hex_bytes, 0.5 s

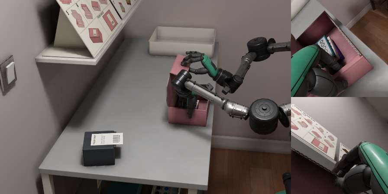R 151 691 1639, -97 14 21, -13 -99 4, 1, tips 15 37 123, 21 53 126, 3 54 127, -13 52 121, -28 85 109. L 171 854 1516, 1 100 -1, -34 0 -94, 5, tips 15 -34 124, 20 -54 126, 4 -53 125, -14 -50 122, -28 -50 109. Base. Camera 1706, -1 45 89, 100 2 0

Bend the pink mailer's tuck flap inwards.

8138597A58CB80D801EE27EF7458348108AE8357EE89E8377F384F80D7FB8298007FD8057FB800800800E2E7EB90784A80876082E7FF7C48087EB7838317FF7D3800800800800
